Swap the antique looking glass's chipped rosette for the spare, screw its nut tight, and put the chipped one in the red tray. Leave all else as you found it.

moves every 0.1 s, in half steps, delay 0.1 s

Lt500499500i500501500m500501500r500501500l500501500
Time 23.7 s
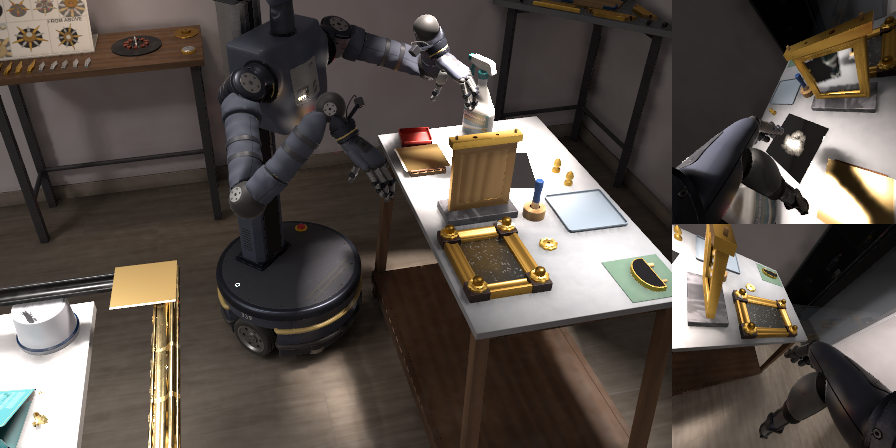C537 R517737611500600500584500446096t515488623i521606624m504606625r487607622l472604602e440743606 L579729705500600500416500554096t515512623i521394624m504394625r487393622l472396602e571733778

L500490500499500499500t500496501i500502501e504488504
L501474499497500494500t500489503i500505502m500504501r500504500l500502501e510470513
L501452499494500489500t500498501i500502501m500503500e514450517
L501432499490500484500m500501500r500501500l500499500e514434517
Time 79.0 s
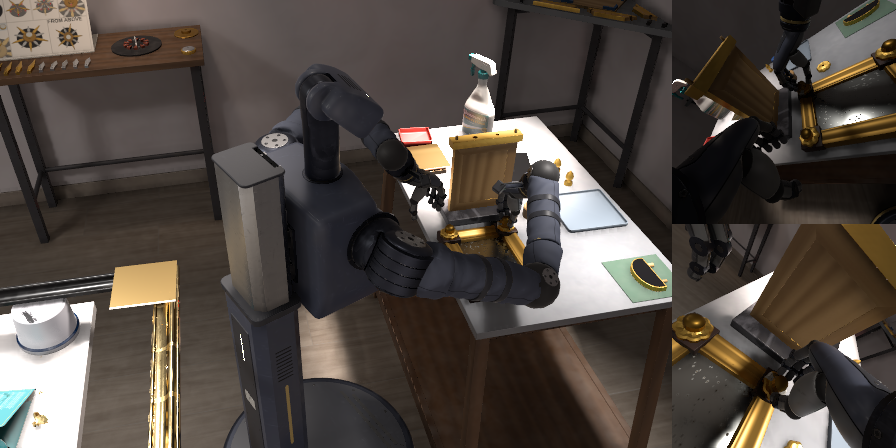C537 R606768616500600499485501599026t516526624i521568625m504567625r488567622l473570610e598739519 L552756610500600500417500444058t515490624i521416626m504417625r488416622l472414609e495703668

R501500501500606500500t499502500i500499500r500499500l500499499
R500500500501606499500t499504499i500498500l500498500
R500500500500606500500t500508498i500496499m501498499r500496500l500496500
R501500501500582500500t500505500i500495500m500495500r500495500l500495500
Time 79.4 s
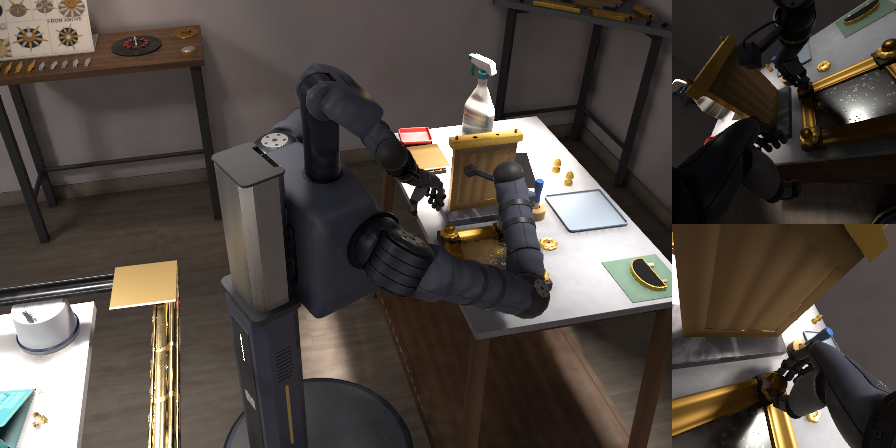C537 R606768616500600500560500580023t515529624i521567625m504567625r488567622l473569609e594747519 L552756610500600500417500444058t515490624i521416626m504417625r488416622l472414609e495703668

R499502501499542499500t500498500i500495500r500495500l500495500
R500502500497514500500i500501500r500496500
R500502500497500500500t501503499i500498499m500501500r500496500l500496500
R500502500499468499500t501509498i499496498m500500499
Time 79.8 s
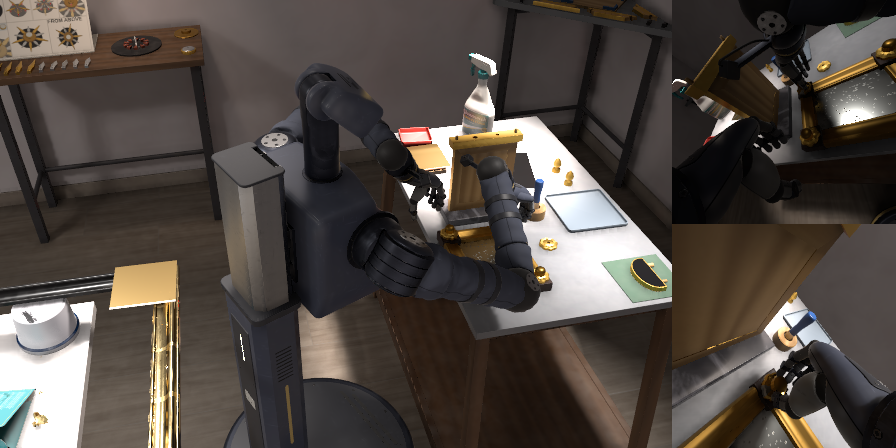C537 R607768616500600500581500559021t514527624i521565625m504562625r488561622l473563609e591748525 L552756610500600500417500444058t515490624i521416626m504417625r488416622l472414609e495703668

R500502500500426500500t502514497i499493498m501499499
R500500497499402501500i499493498
R503498497500396500500t500513496i500492498m500498499
R503500500501394501500t499512497m500497499
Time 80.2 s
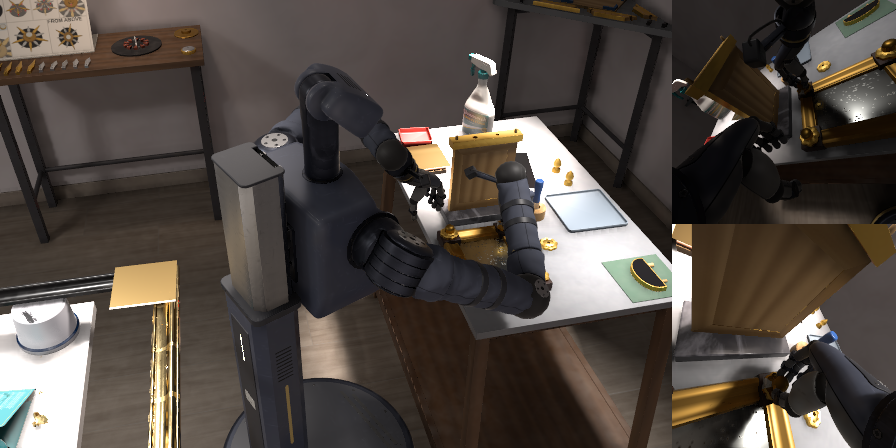C537 R606769616500600499536501593018t516531624i521564625m504563625r488559622l473561609e595746519 L552756610500600500417500444058t515490624i521416626m504417625r488416622l472414609e495703668

R503500500501396501500
R503498500501396501500
R501500501500392500500
R501500501500392500500
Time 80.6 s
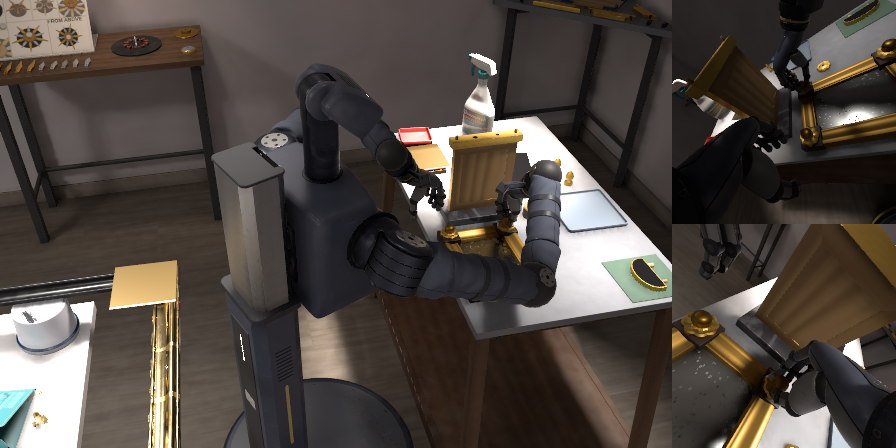C537 R606769616500600499459501591017t516532624i522564625m504563624r488559622l473561609e597740521 L552756610500600500417500444058t515490624i521416626m504417625r488416622l472414609e495703668

R501500501501396501500
R499498501500412503500
R499498501499450501500
R499498501500482500500t498511496
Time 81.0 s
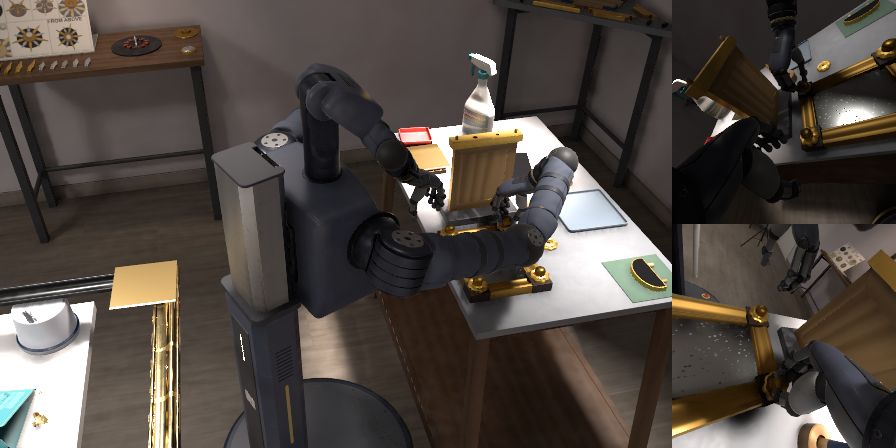C537 R607769616500600500410500544017t516531624i522564625m504563624r488559622l473561609e594729540 L552756610500600500417500444058t515490624i521416626m504417625r488416622l472414609e495703668

hold
hold
Rt499507498i499495499m500498499
Rt500502500i500499500m500499500
R499498501500502500500t500499500i500501500m500501500r500501500l500501500
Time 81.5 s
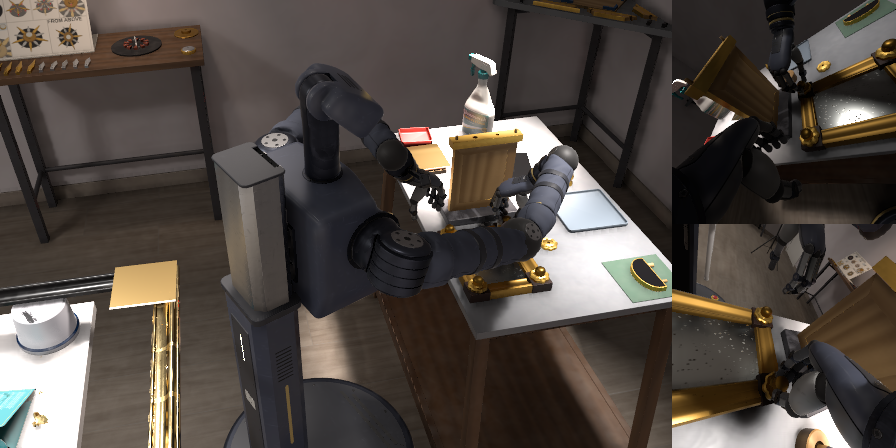C537 R607769616500600500409500541017t515531624i521564625m504563624r488559622l473561609e593727542 L552756610500600500417500444058t515490624i521416626m504417625r488416622l472414609e495703668

R499498501500510500500t500498500i500503500m500503500r500503500l500503500
R500498500500544500500m500503500
R500500500500580500500m500502500
R500500497500598500500r500501500l500501500
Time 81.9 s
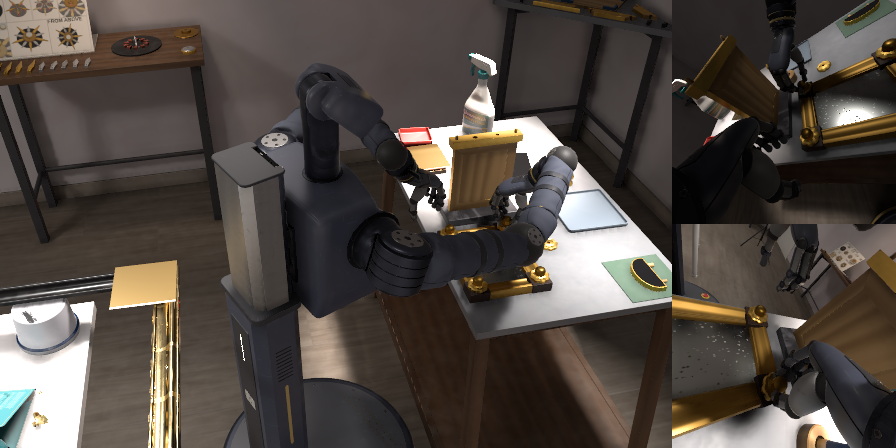C537 R606768617500600500416500555023t515528624i521566625m504565625r488561622l473563609e594731537 L552756610500600500417500444058t515490624i521416626m504417625r488416622l472414609e495703668

R500498497500604500500i500499500
R499498499500604500500
R499500499501602501500t500499500i500499500r500504500l500504500
R500502500501602501500
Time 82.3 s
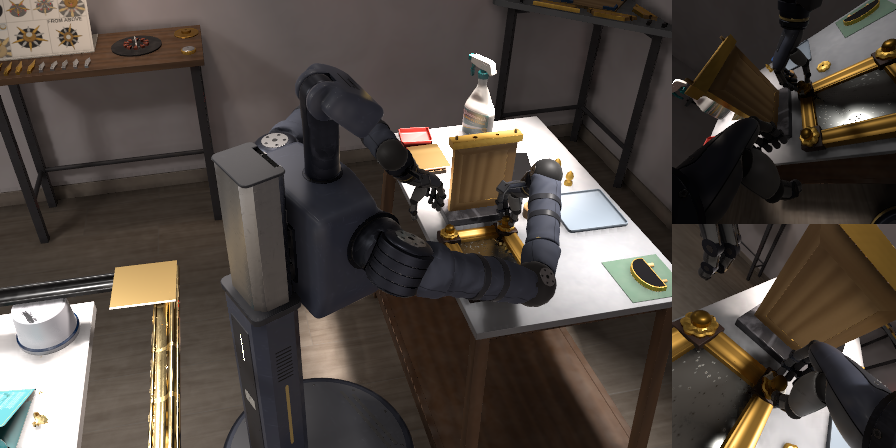C537 R607768616501600499478501597023t515528624i521567625m504566625r488562622l472564609e597741520 L552756610500600500417500444058t515490624i521416626m504417625r488416622l472414609e495703668

R499500501500600500500m500501501
R499500501500602500500m500500501
R500500500500606500500i499499500r500499500l500499500
R500500500500582500500t500504501i500495500m500495500r500495500l500495500
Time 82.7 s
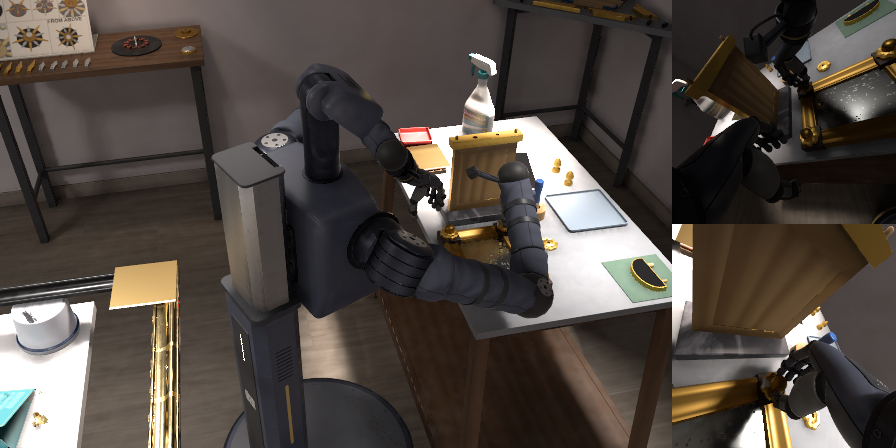C537 R607768616500600500552500585024t515528624i521566625m504567625r488566622l472568609e595746519 L552756610500600500417500444058t515490624i521416626m504417625r488416622l472414609e495703668

R499500501499542499500i500495500m500494500
Rt500501500i500497500m500497500r500496500l500496500
R500502500497500500500t501505498i499497499m500500499r500497500l500497500
R500504500499468501500t501511497i499495498m500500499
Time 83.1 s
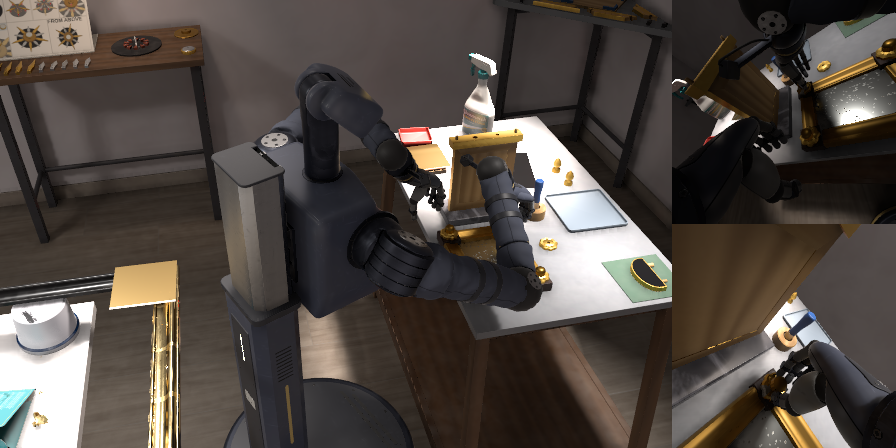C537 R607768616500600500581500559020t515528625i521564626m504562626r488561622l472563609e592747525 L552756610500600500417500444058t515490624i521416626m504417625r488416622l472414609e495703668

R500502500500424500500t502515495i499493497m500499498
R501500499500400500500t502513496
R501500499500396500500t501513496i500491497m500497499r500498500l500499500
R501500501501398501500t500512497e527458482
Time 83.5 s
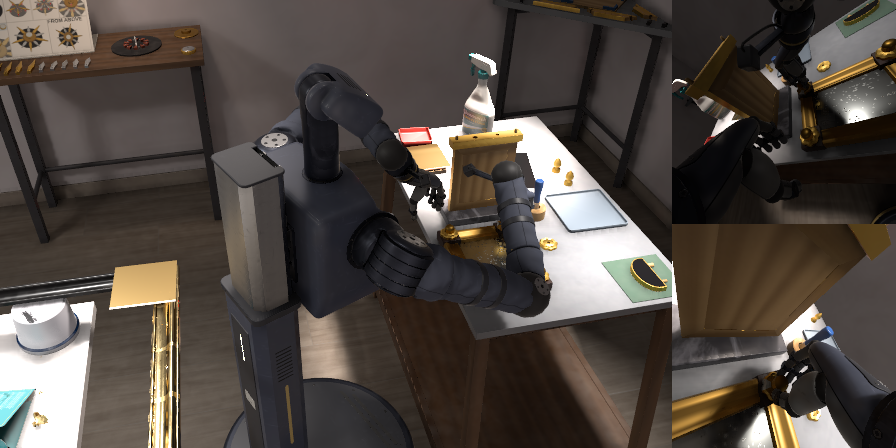C537 R606769616500600499545501589017t516531624i520564625m504562624r488559622l472561609e595745518 L552756610500600500417500444058t515490624i521416626m504417625r488416622l472414609e495703668

R499498501501400501500i500490498l500499500e531438497
R500498500501404501500
R503500500501404501500
R501500501501402501500
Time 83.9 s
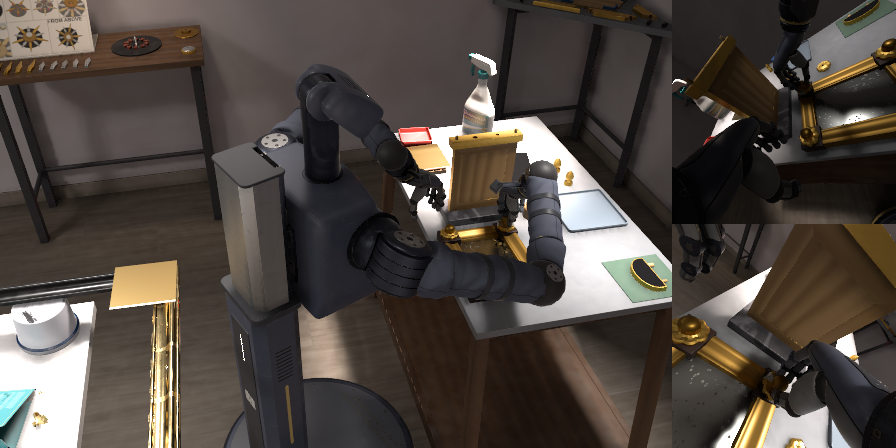C537 R607769616500600499471501596017t516531624i521564626m503562625r488557622l472560609e600736519 L552756610500600500417500444058t515490624i521416626m504417625r488416622l472414609e495703668

R500500500500404500500
R500500500500406500500t500511497
R499500501500432500500t500505499i500496499m500499500
R497498500500470500500t500499500i500501500m500501500
